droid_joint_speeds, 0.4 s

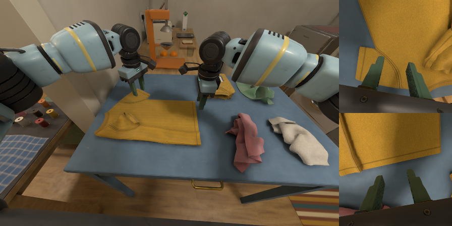R joints 128 23 -90 82 94 -93 -30, 576 -103 897, 0 0 -100, 100 -1 0, 40. L joints 129 23 -92 66 95 -92 -75, 641 168 900, 1 -1 -100, -88 47 -1, 40. Torso joints 325. Base. Head 3 48. Camera 217 6 1224, 67 3 -74, 5 -100 0

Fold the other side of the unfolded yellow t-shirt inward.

[0.01, -0.01, 0.00, 0.04, 0.00, -0.01, 0.04, 0.63, 0.01, 0.06, 0.01, 0.08, 0.00, 0.00, 0.03, 0.64, 0.000, 0.127, -0.094, 0.010, 0.00, 0.00]
